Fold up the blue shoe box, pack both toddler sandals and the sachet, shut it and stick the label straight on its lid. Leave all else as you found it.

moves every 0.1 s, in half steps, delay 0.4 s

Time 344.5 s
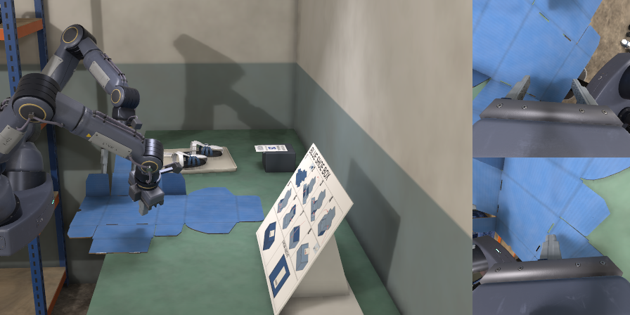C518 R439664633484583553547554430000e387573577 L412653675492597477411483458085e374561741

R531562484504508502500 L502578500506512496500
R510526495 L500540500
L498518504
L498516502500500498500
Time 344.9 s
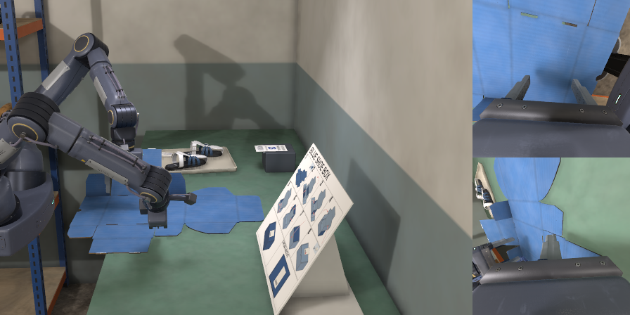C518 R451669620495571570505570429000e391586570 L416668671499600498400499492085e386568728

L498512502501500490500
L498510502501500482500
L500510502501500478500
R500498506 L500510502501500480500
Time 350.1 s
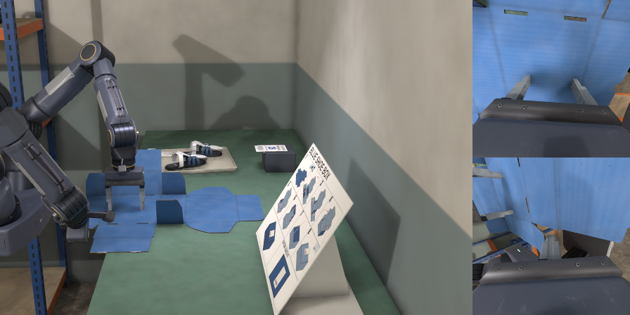C518 R397680621495571571505571430000e365571560 L417677671500600500400500495085e388570725

R493492542498504500500 L498512500
R493476542 L498512502
R496458532
R498450524
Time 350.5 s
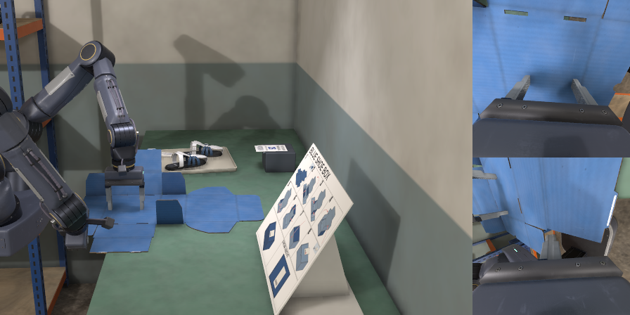C518 R397680621495570571505571430000e366570560 L417677670500600500400500495085e388570725

R498452526
R497450538
R496450554
R495464574
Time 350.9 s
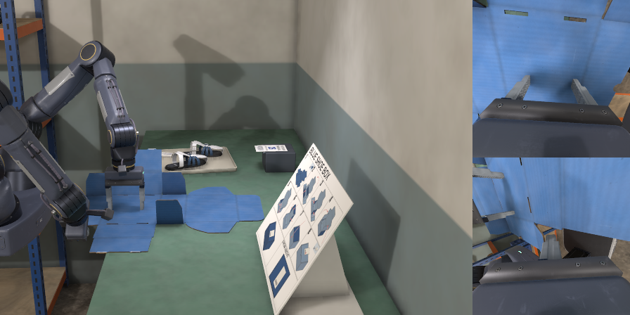C518 R396672629496571570504570429000e363565565 L417677670500600500400500495085e388570725

R495486580
R494510582
R495528572
R494538556
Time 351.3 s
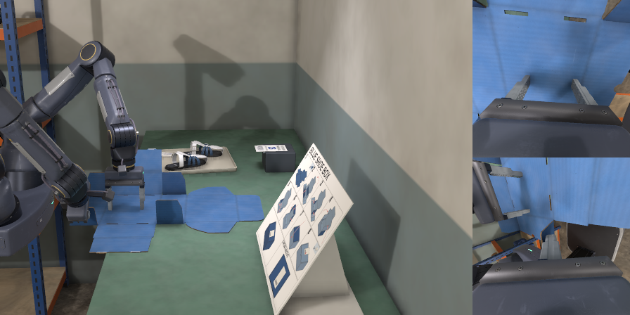C518 R396664637496571570504570429000e360559571 L417677670500600500400500495085e388570725

R496538536
R499534520
R499526514
R500514506
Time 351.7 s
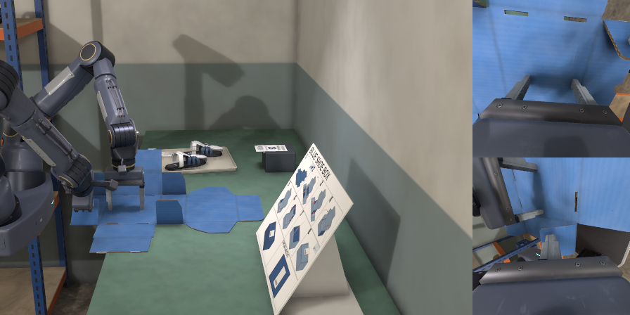C518 R395667653496571570504570429000e372565572 L417677670500600500400500495085e388570725

hold
hold
R495484492487480481500
R485466481474458462500
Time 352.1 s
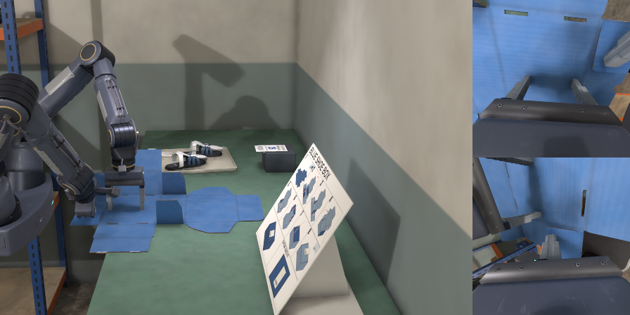C518 R395674657496571570504571429000e378570571 L417677670500600500400500495085e388570725

R466452466461438449500
R445454450453426449500
R422470443445416454500
R414494444442410462500
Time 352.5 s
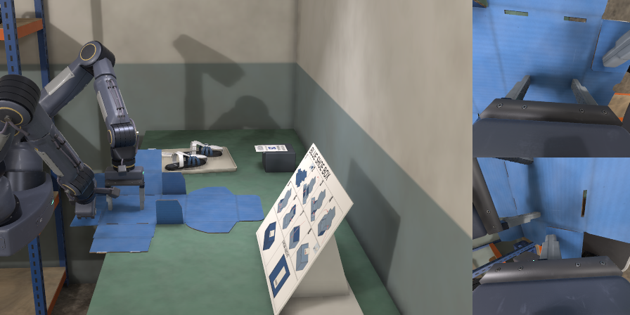C518 R394672655496575566516566426000e373563577 L417677670500600500400500495085e388570725

R441516460444406470500
R478528474449404477500
R503528488461408485500
R510518497474420492500
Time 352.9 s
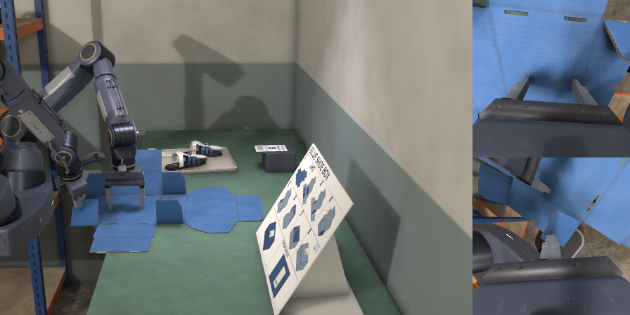C518 R382664646497594535571527435000e351547589 L417677670500600500400500495085e389570725

R512502501486450497500
R512488501496482500500
R514476501
R520466501
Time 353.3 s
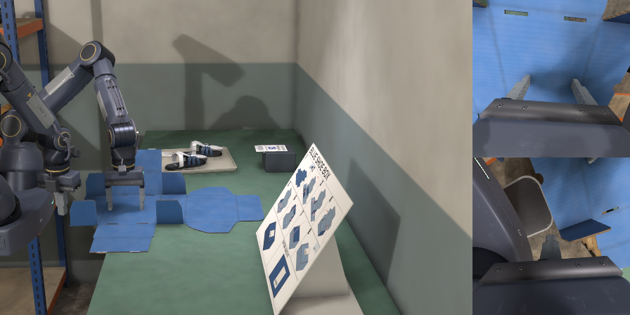C518 R378669641500600503600500490000e361547598 L417677670500600500400500495085e388570725

R530460502
R538460503
R550460503
R558466504
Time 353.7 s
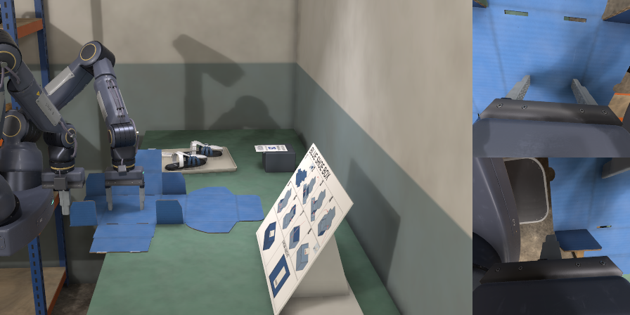C518 R381666641500600500600500505000e359547596 L417677670500600500400500495085e388570725

R568474505
R572486505
R576500505
R574512505
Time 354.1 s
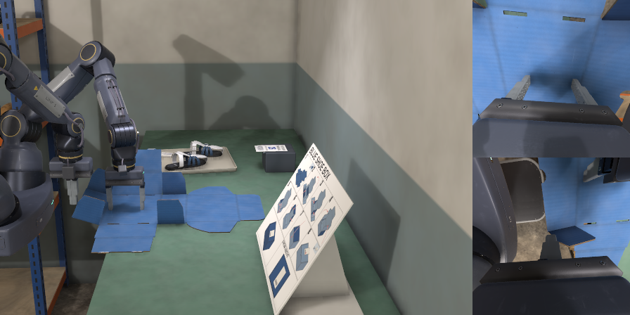C518 R389658641499600499600501505000e357547594 L417677670500600500400500495085e389570725

R564518504
R552518504
R542514503
R532508500
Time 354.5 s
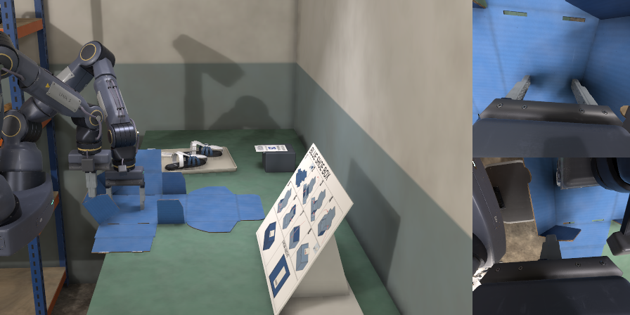C518 R403655642500600499600500505000e364549596 L417677670500600500400500495085e389570725

R518504499
hold
R500502500
hold
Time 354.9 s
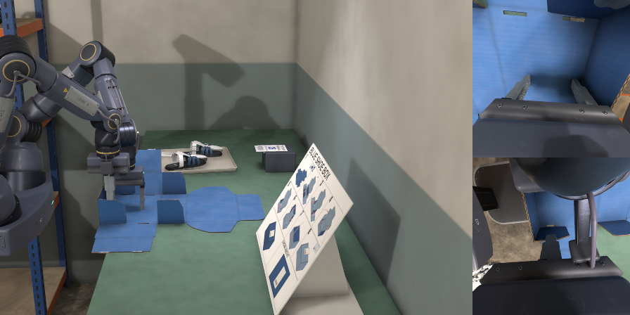C518 R413658643499600500600501505000e371552598 L417677670500600500400500495085e388570725

L496510502
L498494502
L500474502500502500525
L502438500
L500408500
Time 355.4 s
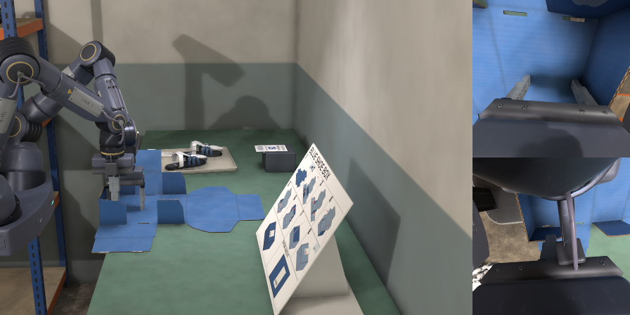C518 R415658643500600500600500505000e372553598 L417677670500600500400500495085e388570725

L498398500
L496402500
L478444503500498504500
L462494505499496508500
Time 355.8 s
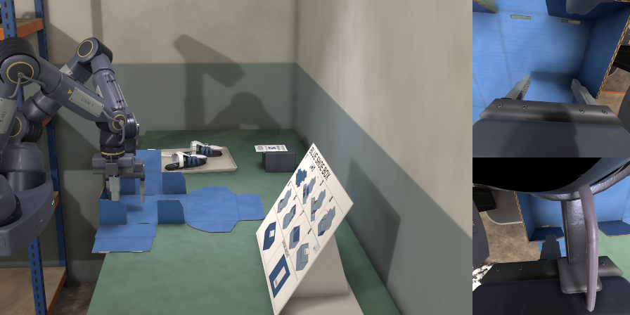C518 R415658643500600500600500505000e372553598 L417666671500600500400500496085e384566728

L470550506
L488584503
L502596500
L508590501
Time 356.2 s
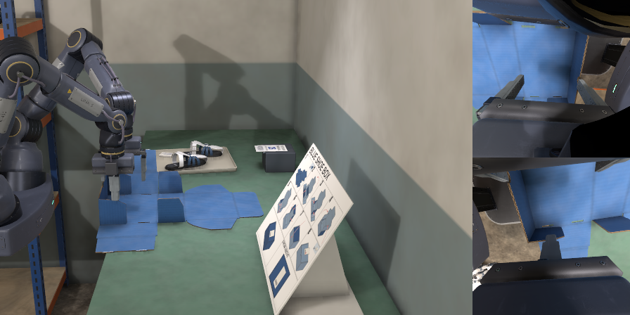C518 R415658643500600500600500505000e372553598 L413654671498600500400498494110e377560731

L508562501
L508538501e524526496
L504522500
L500518500
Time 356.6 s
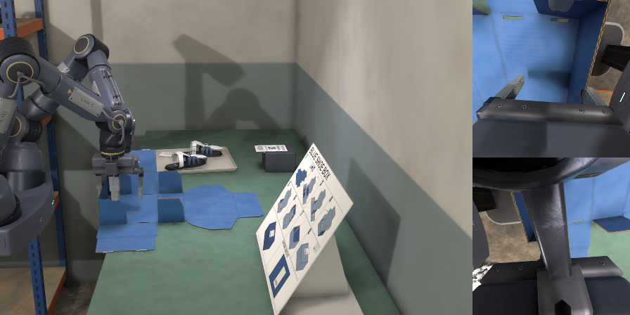C518 R415658643500600500600500505000e372552598 L413672671496600500400496494110e385567727

L500518502
hold
hold
R534478502500498500500
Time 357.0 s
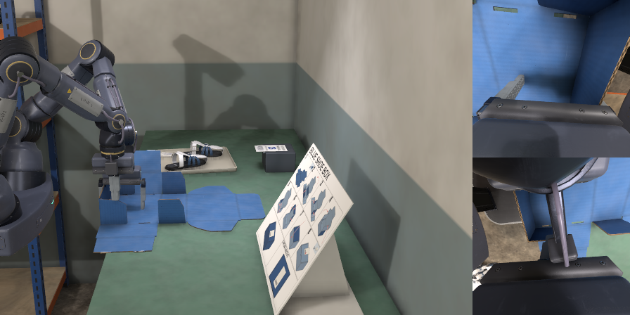C518 R415658643500600500600500505000e372552598 L414677671498600500400498494109e388569726

R572456505500494500500
R602462507
R612484508
R618498510
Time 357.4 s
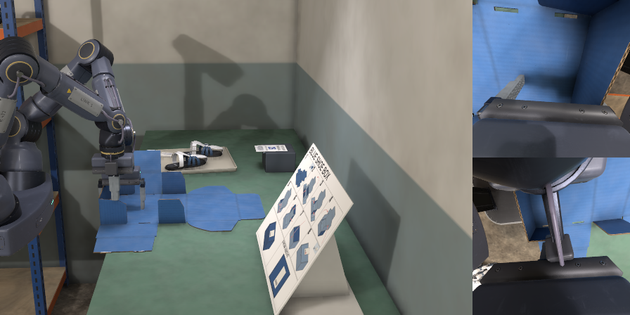C518 R417656643500600500600500506000e372553598 L414677671500600500400500494109e387569726

R616500510e572556525
R620500510
R618504508
R604520509
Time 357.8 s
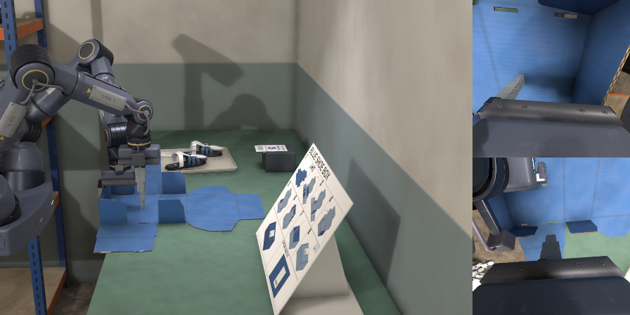C518 R439651645500600500600500508000e383560601 L414677671500600500400500494109e387569726

R588544508
R546578503
R510596501
R486566499
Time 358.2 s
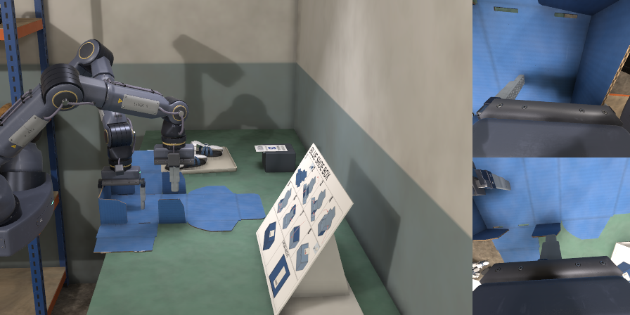C518 R463653646499600500600501508000e398573608 L414677671500600500400500494109e387569726

R482516501
R480480499
R478466499
R470458498
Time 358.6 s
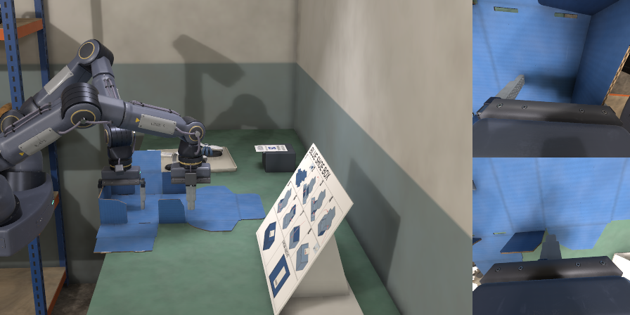C518 R468669647500600500600500508000e404582611 L414677671500600500400500494109e387569726

R460458497
R450460497
R440466496
R432476495
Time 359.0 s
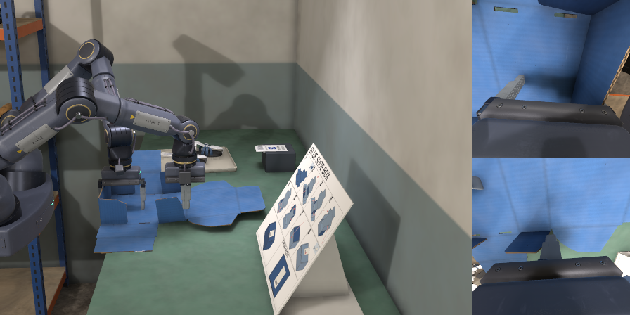C518 R464663646501600500600499508000e400577609 L414677671500600500400500494109e387569726

R424484495
R422498495
R422508495
R432514495
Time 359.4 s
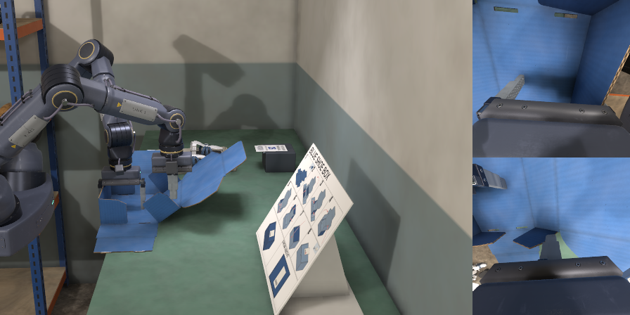C518 R453656646502600500600498508000e392567605 L414677671500600500400500494109e387569726

R442512496500500502540
R458510497500500502540
R472508498500500502540
R476506498500500502540
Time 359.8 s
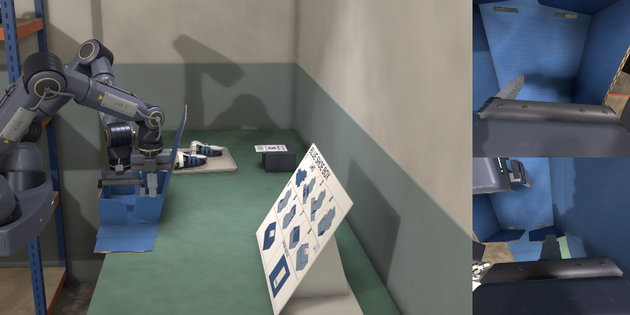C518 R439656645501600500600499508000e384561601 L414677671500600500400500494109e387569726

R476504496500500502540
R474504496500500502540
R472506496500500502536
R472508498
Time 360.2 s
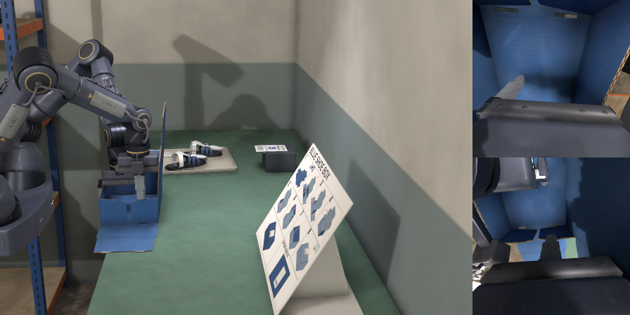C518 R432657644501600500600499508010e381558600 L414677671500600500400500494109e387569726

R474510498
R484510499
R490512499
hold
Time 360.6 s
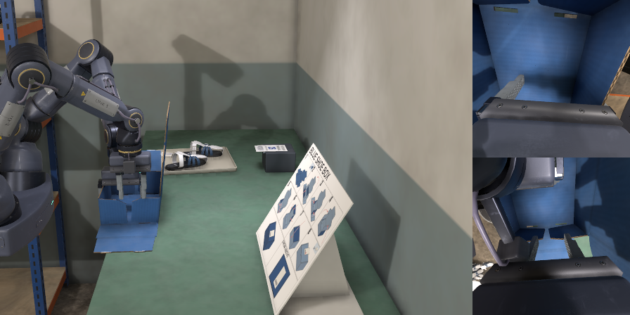C518 R426657644501600500600499508060e377556599 L414677671500600500400500494110e387569726

hold
L496498502
L494482502
L488460501
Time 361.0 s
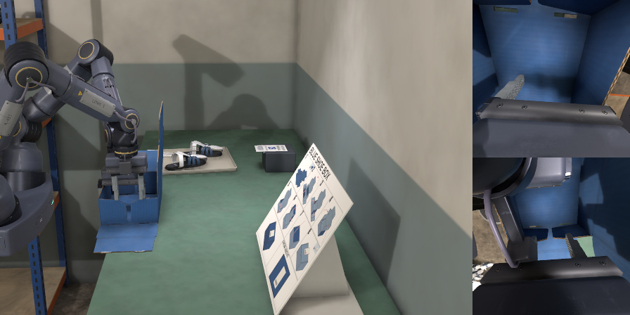C518 R425657644501600500600499508059e377556599 L414677671500600500400500494110e387569726

L486438501
L489404511
L494374526500496502460
L500376554498480498460
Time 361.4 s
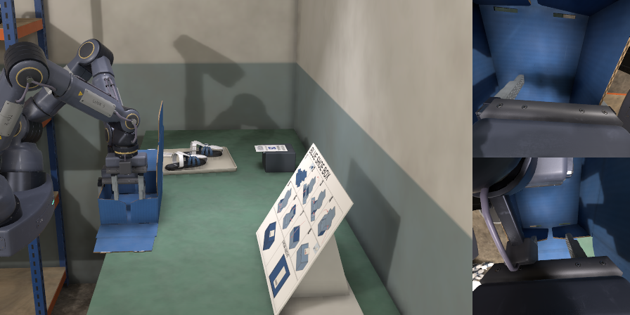C518 R425657644501600500600499508059e376556599 L413672671498600500400498494110e386568727

L506396583495462492460
L514436619489434485460
L520472644485414483460
L524492654485406481471
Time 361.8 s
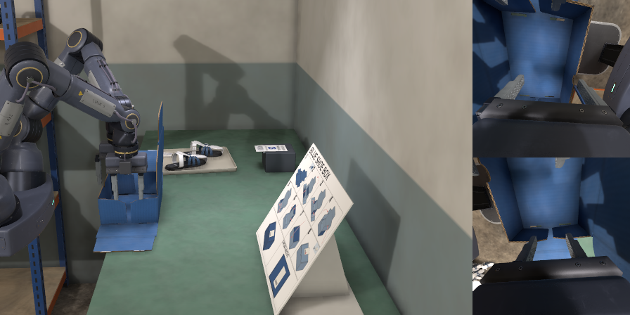C518 R424657644501600500600499508059e377556599 L412651677498600499401498489108e373558735

L525492658485402479500
L524492656485404479500
L523494662485402479500
L522504656485406479500
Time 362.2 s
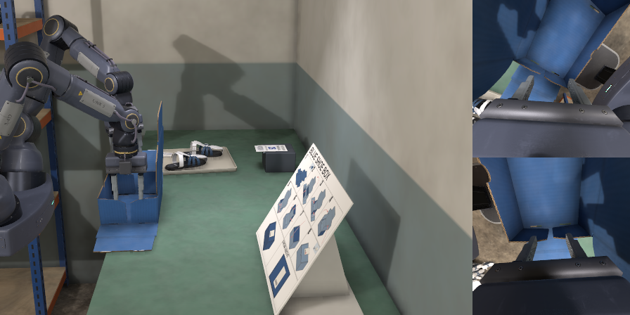C518 R424657644500600500600500508059e377556599 L417643704513599492422505438056e349550746

L520520642487412479500
L514562587493442487500
L508592527498472494500
L504558468500494498500
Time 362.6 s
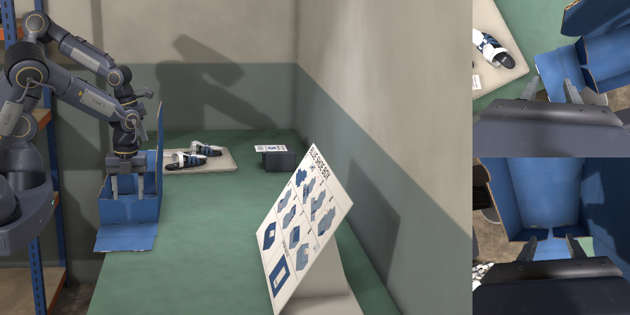C518 R424657644500600500600500508059e377556599 L422642737532595497481503402050e336548748

L503492432
L504452418
L504450414
L506460410
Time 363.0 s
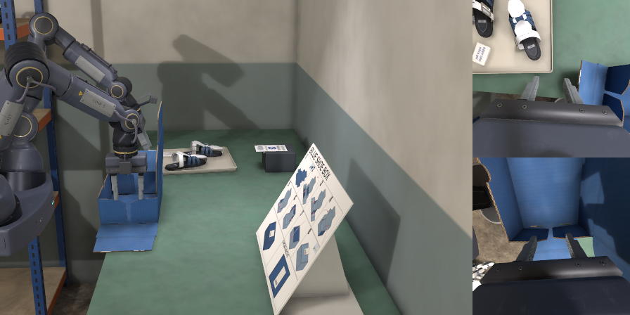C518 R424657644500600500600500508059e377556599 L424655746537593503508500400050e343550750

L507466404
L507478400
L509488402
L507496420
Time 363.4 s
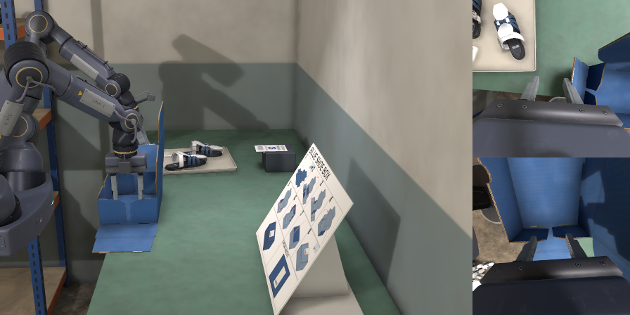C518 R424657644501600500600499508059e377556599 L425645730538593503508499400049e340547746

L506506440
L505520454e537506490
L501526452
L501536458
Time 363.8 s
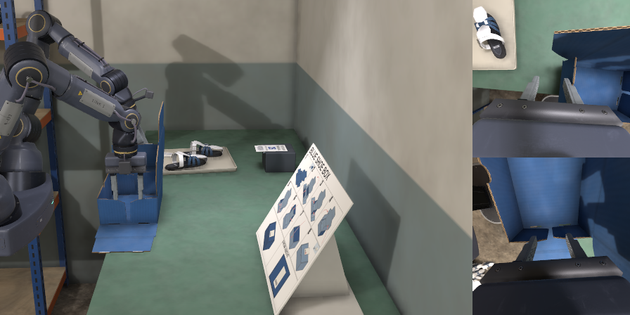C518 R424657644501600500600499508059e377556599 L426641712537593502508499400050e345547742

L500544468
L499550482
L497552492502500500494
L496554498
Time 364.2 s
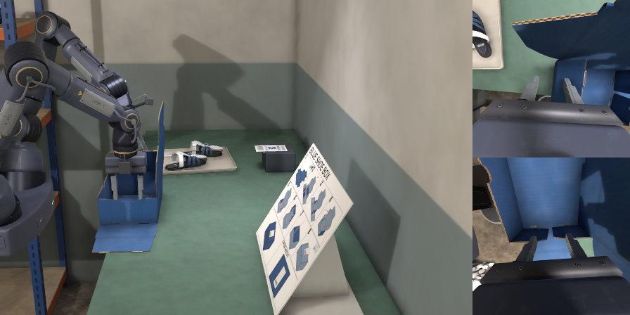C518 R424657644501600500600499508059e377555599 L427646703538593503508500400050e352548740

L496556498
L496562500500502502500
L496568502
L498566504
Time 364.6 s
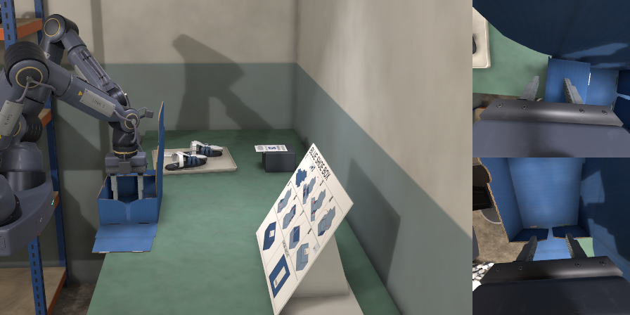C518 R424657644501600500600499508059e377555599 L428656700538592503508500400050e359550736

L498556502502500500460
L498534502502500500460
L496514506502500502468
L495512510
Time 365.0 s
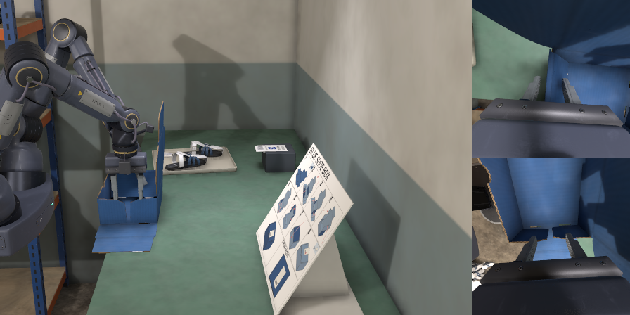C518 R424657644501600500600499508059e377555599 L427669700538593502508499400044e368554731

hold
L495510510
L497508512
L497506516
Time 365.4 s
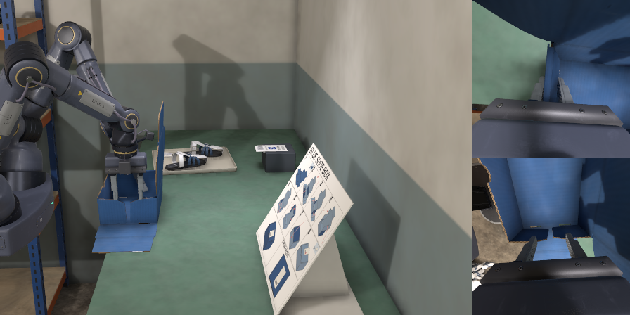C518 R424657644501600500600499508059e377555599 L428671699538592500507497400024e370555730

L497502520
L495502520
L497500516508498501500
L497500512
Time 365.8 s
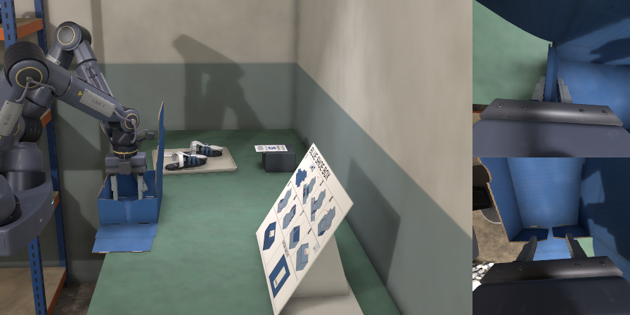C518 R424657644501600500600499508059e377555599 L428671700538592499507496400021e369555731

hold
hold
R498500500 L498506504502500500497
R497486492500504502494 L498512504
